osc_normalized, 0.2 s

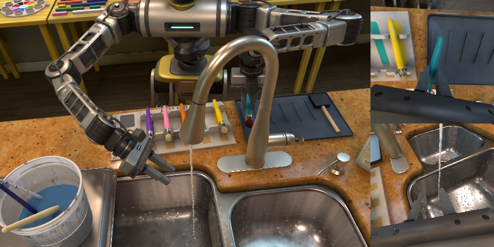R 575 -9 959, 19 78 -59, 98 -14 12, 30. L 333 215 997, 5 3 -100, 2 100 3, 15. Base. Camera 1045 102 1626, -70 -8 -71, -8 100 -4

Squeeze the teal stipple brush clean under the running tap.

[-0.014, 0.004, -0.016, 0.003, 0.049, -0.012, 0.45, 0.098, -0.197, 0.089, 0.086, -0.069, -0.455, 1.00, 0.000, 0.000, 0.000]
